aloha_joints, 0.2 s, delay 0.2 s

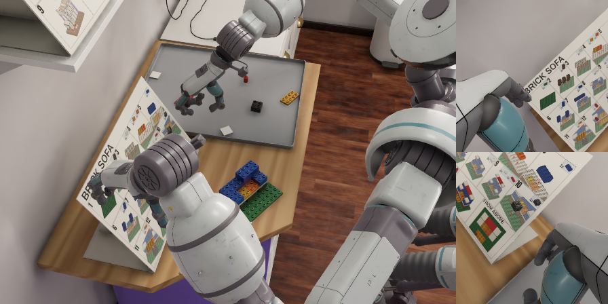R joints 136 28 -101 106 75 -52 46, 724 107 81, -6 3 -100, 76 65 -3, 28, tips 24 25 133, 25 91 135, 9 54 93. L joints 52 76 27 108 79 -100 12, 578 604 302, 0 0 -100, -100 0 0, 119, tips 21 14 152, 30 -130 154, 6 -130 154. Torso joints 290. Base. Camera 107 1064 1183, 32 -58 -75, -87 -49 1
[0.913, 1.321, 0.471, 1.890, 1.379, -1.742, 0.202, 1.00, 0.021, 0.014, 0.152, 0.030, -0.130, 0.154, 0.006, -0.130, 0.154, 2.371, 0.494, -1.769, 1.857, 1.303, -0.910, 0.807, 0.23, 0.024, 0.025, 0.133, 0.025, 0.091, 0.135, 0.009, 0.054, 0.093, 0.290, 0.000, 0.000, 0.000]

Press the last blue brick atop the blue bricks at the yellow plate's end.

[0.913, 1.322, 0.471, 1.890, 1.380, -1.742, 0.202, 1.00, 0.021, 0.014, 0.152, 0.030, -0.130, 0.154, 0.006, -0.130, 0.154, 2.266, 0.428, -1.690, 1.551, 1.605, -0.846, 0.148, 0.23, 0.024, 0.025, 0.133, 0.025, 0.091, 0.135, 0.009, 0.054, 0.092, 0.291, 0.000, 0.000, 0.000]
